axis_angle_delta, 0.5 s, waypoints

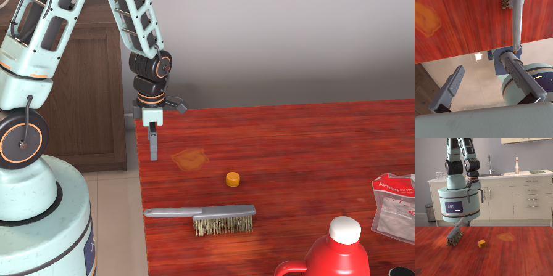R 320 228 196, 0 0 -100, 0 -100 0, 80. Camera 249 -995 1045, 14 82 -56, 99 -15 3

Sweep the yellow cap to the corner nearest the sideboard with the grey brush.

position: 5.6 -10.6 -6.7; rotation: -0.78 -0.59 -0.23 0.2
